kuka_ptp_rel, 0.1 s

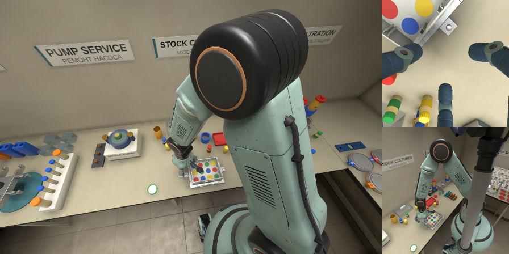R joints -33 27 132 -12 16 -58, 289 196 99, 1 0 -100, -21 98 0, 56, tips 0 -36 147, 31 18 146, -31 18 147. Torso joints 307. Base. Head -9 54. Camera 42 199 770, 58 -9 -81, -15 -99 0

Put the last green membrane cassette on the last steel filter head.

PTP_REL {A1 -3.49, A2 1.55, A3 -1.58, A4 -0.94, A5 0.48, A6 1.73}
GRIP(56.0)
